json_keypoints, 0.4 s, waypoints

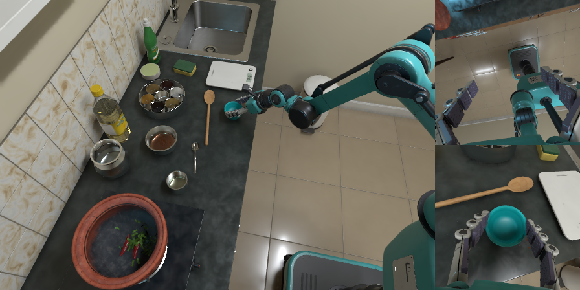R 679 -579 895, 66 -26 -70, -37 -93 0, 71. L 414 201 1423, 0 0 -100, 0 -100 0, 116. Camera 598 161 1770, 11 -53 -84, -98 -20 0
{"right": {"points": [599.6, -547.5, 979.2, 695.8, -536.4, 895.0, 662.1, -621.1, 894.6]}, "left": {"points": [414.5, 201.0, 1543.1, 414.3, 133.2, 1423.0, 414.4, 269.1, 1423.2]}}

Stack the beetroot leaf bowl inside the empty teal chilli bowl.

{"right": {"points": [600.5, -547.4, 977.8, 699.7, -526.5, 892.7, 658.4, -630.3, 892.4]}, "left": {"points": [415.1, 200.4, 1543.0, 415.0, 132.5, 1423.0, 415.0, 268.5, 1423.1]}}
